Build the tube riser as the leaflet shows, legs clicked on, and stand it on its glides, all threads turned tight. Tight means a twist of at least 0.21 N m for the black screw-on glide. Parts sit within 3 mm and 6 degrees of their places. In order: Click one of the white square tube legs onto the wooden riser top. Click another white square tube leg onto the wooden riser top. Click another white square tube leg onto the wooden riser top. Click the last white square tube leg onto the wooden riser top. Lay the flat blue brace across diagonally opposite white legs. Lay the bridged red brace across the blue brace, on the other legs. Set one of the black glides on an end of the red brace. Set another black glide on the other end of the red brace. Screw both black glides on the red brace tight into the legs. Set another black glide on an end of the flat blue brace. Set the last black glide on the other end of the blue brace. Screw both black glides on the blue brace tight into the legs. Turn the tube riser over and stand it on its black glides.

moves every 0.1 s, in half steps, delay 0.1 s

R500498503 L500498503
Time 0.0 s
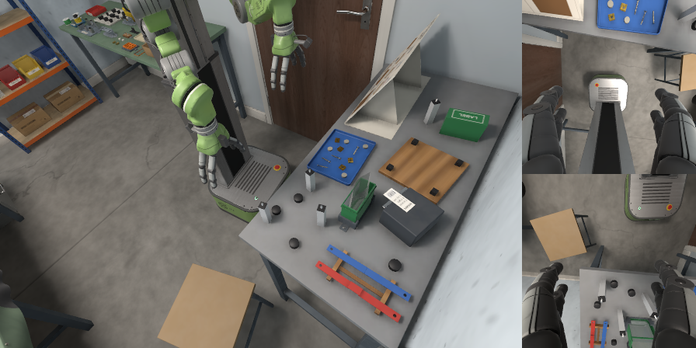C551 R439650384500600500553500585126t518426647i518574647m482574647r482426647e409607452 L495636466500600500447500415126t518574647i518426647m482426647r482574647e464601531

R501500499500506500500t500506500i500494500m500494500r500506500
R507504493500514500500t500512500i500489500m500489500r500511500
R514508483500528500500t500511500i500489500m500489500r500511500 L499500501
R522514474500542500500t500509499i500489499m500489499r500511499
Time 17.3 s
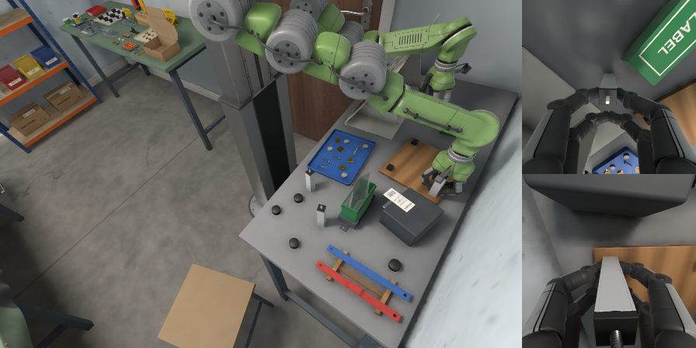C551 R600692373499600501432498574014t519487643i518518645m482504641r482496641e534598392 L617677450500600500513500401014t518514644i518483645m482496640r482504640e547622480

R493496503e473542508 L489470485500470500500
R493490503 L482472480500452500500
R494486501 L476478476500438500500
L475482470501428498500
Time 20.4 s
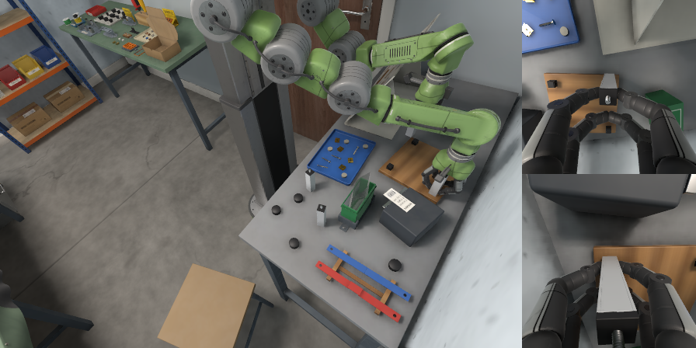C551 R600691373499600502432498573014t519487644i518517645m482504641r482496641e530604393 L598667423500600501575499567014t518514645i518484645m482496640r482504640e544627474

R486498510
R482500512
R481502513
R481500513
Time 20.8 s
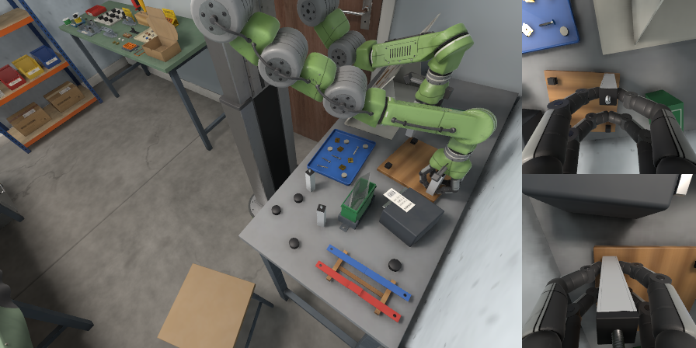C551 R597691375499600502432498574014t519487644i518517645m482504641r482496641e525609395 L598667423500600501575499567014t518514645i518484645m482496640r482504640e544627474

R485498511
R489500509
hold
hold
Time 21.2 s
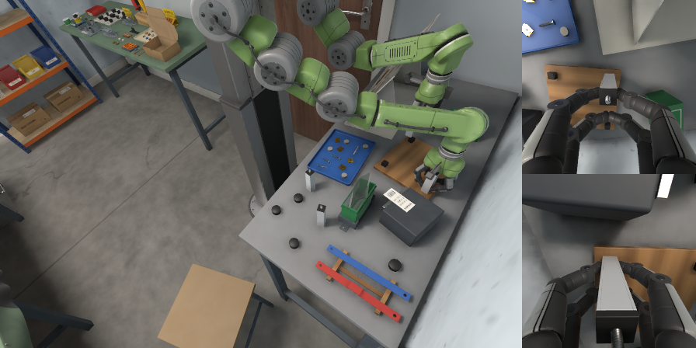C551 R595692376499600502432498574014t519487644i518517645m482504641r482496641e523612396 L598667423500600501575499567014t518514645i518484645m482496640r482504640e544627474

hold
Rt499531482i500454470m500466475r500534475 L497500500
R497498500t500511495i500482493m500487493r500513493 L500502500
R497500500t500499500i500500501m500500501r500500501 L503506500499504502500
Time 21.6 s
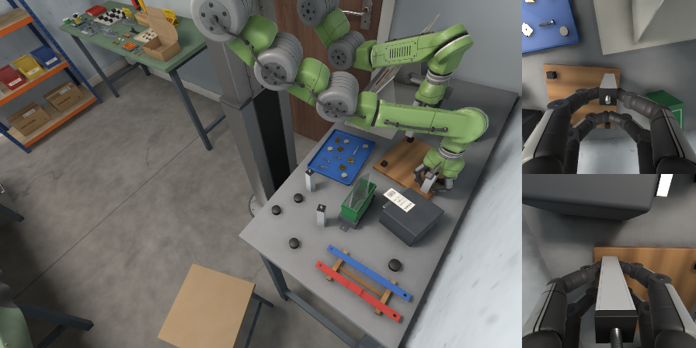C551 R595692376499600503432497574015t519486644i518517645m482505641r482495641e523611396 L598667423500600501575499567014t518514645i518484645m482496640r482504640e544627473

Ri500501500m500501500r500499500 L506508499
Rt500499500i500501500 L507510500499504502500
Rt500499499i500502499m500501499r500499499 L506510499499504502500
Rt500494500i500505500m500507501r500493501 L504510501499504502500
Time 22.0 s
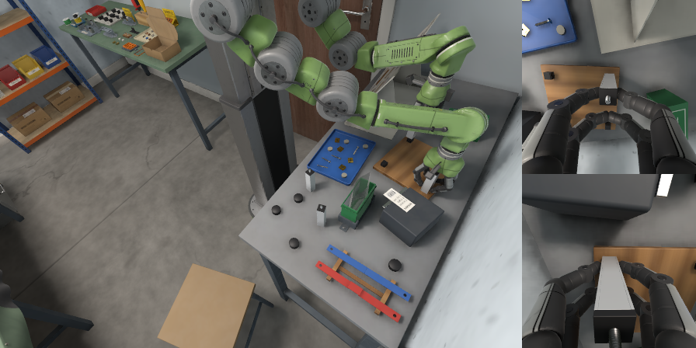C551 R595692377499600502432498573020t519484645i518520646m482507642r482493642e524611396 L599669423499600500576501565014t518514645i518484645m482496640r482504640e545627473

R494496501t500490501i500508500m500514503r500486503 L500512500
R494486501t499491502m500515504r500485504 L500514500
R496474502t499496502i500503501m500512503r500488503 L498514499
R497456500m500507502r500492502 L497510500
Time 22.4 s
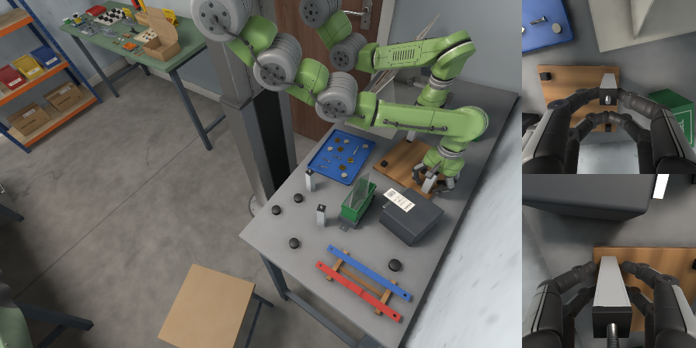C551 R595690377499600502432498573037t518474646i518527646m482521645r482479645e522612396 L600673423498600500577502564014t518514645i518484645m482496640r482504640e545629473

R498440499m500504501 L497506500t500462474i500554452
R498430499m500503501e498500499
R496426499t500499500e501498498
R488424496500502500500e497498498
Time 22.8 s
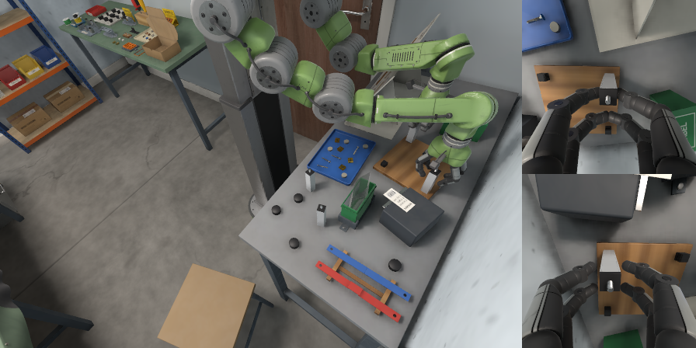C551 R595678376500600502432498573036t518475647i518526647m482525647r482475646e521613397 L600674423498600500577502564014t518514645i518484645m482496640r482504640e545629473

R478422489500506500500e493498493
R461430480500512503500e482504490
R441438469500518503500e469506488 Le501500498
R421450459499528502500
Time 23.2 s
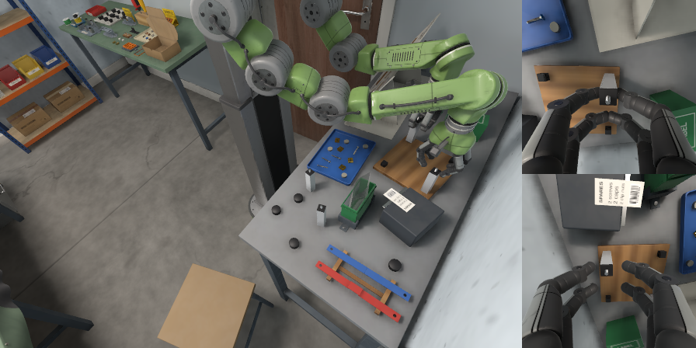C551 R590664374500600502437498577036t518474647i518526647m482526647r482475646e518614396 L600674423498600500577502564014t518514645i518484645m482496640r482504640e545629473

R406460453499534502500
R395472451500538503500
R394478450502540501500
R392486451500542503500
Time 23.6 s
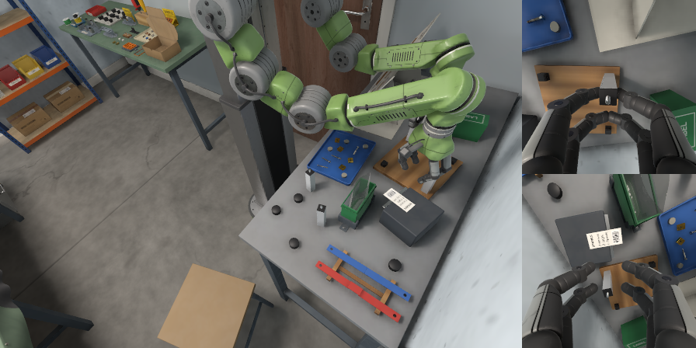C551 R571656364501600502457499590036t518474647i518526647m482526647r482474646e506617394 L600674423498600500577502564014t518514645i518484645m482496640r482504640e545629473

R391488453499542502500
R388492453499542502500
R387496455500542503500
R386500457500542503500
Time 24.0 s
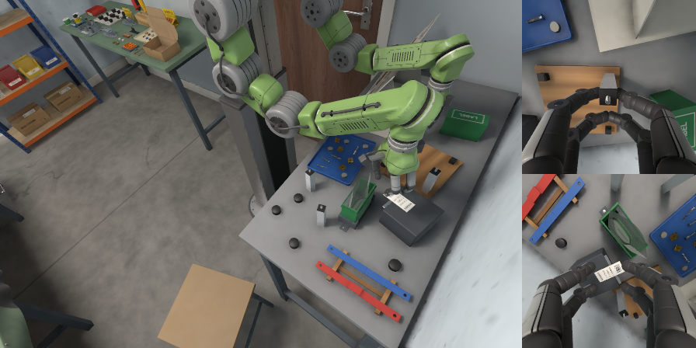C551 R547653354502600502488499599036t518474647i518526647m482526647r482474646e488619396 L600674423498600500577502564014t518514645i518484645m482496640r482504640e545629473

R387502460500540503500
R386504461499540504500
R386506464499542504500
R385510466499542502500
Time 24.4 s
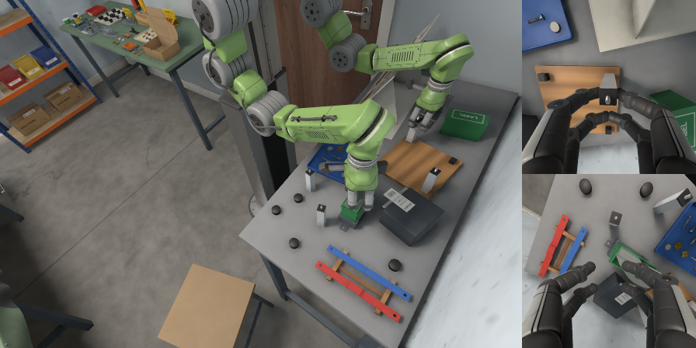C551 R524654346501600501517499599036t518474647i518526647m482526647r482474646e476619399 L600674423498600500577501564014t518514645i518484645m482496640r482504640e545629473

R385512468499542502500
R384514470500542503500
R383514472500540503500
R384516474499540504500
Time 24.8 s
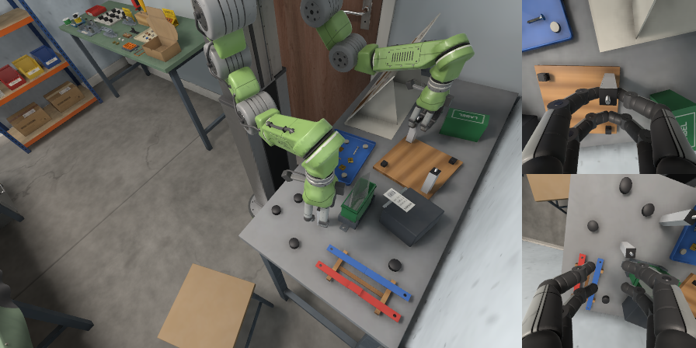C551 R501656339502600501545498589036t518474647i518526647m482526647r482474646e469621403 L600674423498600500577501564014t518514645i518484645m482496640r482504640e545629473

R384520477499542504500
R383520479500542503500
R382522480499542502500
R382522483498542503500
